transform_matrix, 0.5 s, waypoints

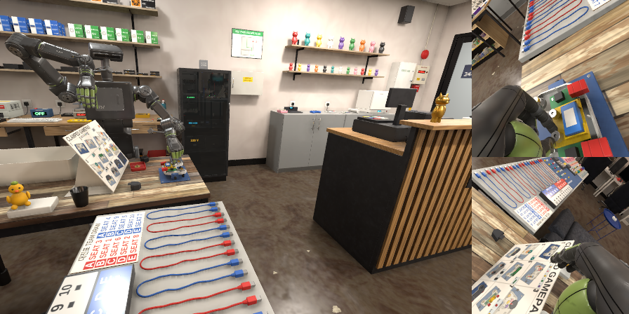R 425 -44 1106, 0 0 -100, 100 0 0, 96, tips 15 -12 123, 21 106 124, 4 106 125, -13 107 122, -28 104 102. L 564 310 804, 0 0 -100, -98 -19 0, 0, tips 7 -41 121, 17 -56 124, 6 -44 66, -9 -41 58, -21 -40 53. Base. Camera 1747 138 1244, -86 40 -32, 41 91 4
right matrix: 0.000 1.000 -0.002 0.425 1.000 0.000 -0.002 -0.044 -0.002 -0.002 -1.000 1.106; gripper: 0.096; thumb: 0.015 -0.012 0.123; index: 0.021 0.106 0.124; middle: 0.004 0.106 0.125; ring: -0.013 0.107 0.122; little: -0.028 0.104 0.102
left matrix: 0.190 -0.982 -0.002 0.564 -0.982 -0.190 0.002 0.310 -0.002 0.002 -1.000 0.804; gripper: 0.000; thumb: 0.007 -0.041 0.121; index: 0.017 -0.056 0.124; middle: 0.006 -0.044 0.066; ring: -0.009 -0.041 0.058; little: -0.021 -0.040 0.053
base: 0.000 0.000 0.000

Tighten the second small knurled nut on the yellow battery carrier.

right matrix: 0.000 1.000 -0.001 0.424 1.000 0.000 -0.001 -0.044 -0.001 -0.001 -1.000 1.107
left matrix: 0.258 -0.966 -0.004 0.562 -0.966 -0.258 0.001 0.308 -0.001 0.003 -1.000 0.805; thumb: 0.007 -0.037 0.122; index: 0.016 -0.060 0.124; middle: 0.006 -0.044 0.067; ring: -0.009 -0.040 0.059; little: -0.021 -0.039 0.054
